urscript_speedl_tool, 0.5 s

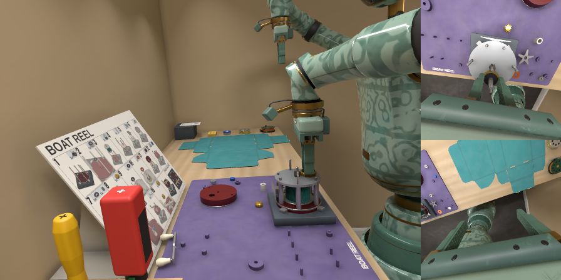R 276 -12 1112, 0 100 0, 19 0 98, 110. L 205 236 613, 0 100 0, 17 0 98, 29. Base. Camera 358, -2 24 97, 100 10 0

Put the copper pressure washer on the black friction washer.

speedl(in_tool([0.000, 0.000, 0.000, 0.00, 0.00, 0.00]), a=5) # right
rq_move(0) # right
speedl(in_tool([0.000, 0.000, -0.001, -0.02, 0.00, 0.00]), a=5) # left
rq_move(153) # left
set_base([0.000, 0.000, 0.000])
